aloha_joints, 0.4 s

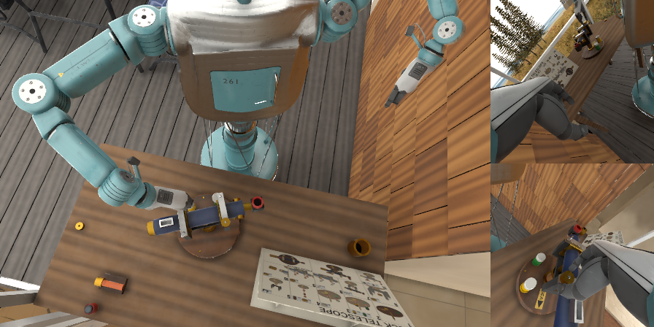R joints 89 62 -97 105 111 -51 -46, 434 -225 232, 0 0 -100, 21 98 0, 22, tips 18 21 124, 15 71 125, 6 44 65. L joints 66 140 -85 129 138 -50 -73, 171 460 305, 0 0 -100, -77 64 0, 33, tips 15 -14 124, 15 -80 125, 6 -44 74. Torso joints 402. Base. Camera 646 -72 1122, -34 6 -94, 10 99 2
[1.155, 2.451, -1.477, 2.248, 2.407, -0.864, -1.279, 0.35, 0.015, -0.014, 0.124, 0.015, -0.080, 0.125, 0.006, -0.044, 0.074, 1.545, 1.087, -1.700, 1.824, 1.935, -0.882, -0.810, 0.23, 0.018, 0.021, 0.124, 0.015, 0.071, 0.125, 0.006, 0.044, 0.065, 0.402, 0.000, 0.000, 0.000]

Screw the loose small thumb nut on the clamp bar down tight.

[1.155, 2.451, -1.476, 2.248, 2.407, -0.864, -1.279, 0.35, 0.015, -0.014, 0.124, 0.016, -0.080, 0.125, 0.006, -0.044, 0.074, 1.545, 1.087, -1.700, 1.823, 1.935, -0.883, -0.812, 0.24, 0.015, 0.020, 0.124, 0.015, 0.073, 0.125, 0.006, 0.044, 0.074, 0.402, 0.000, 0.000, 0.000]
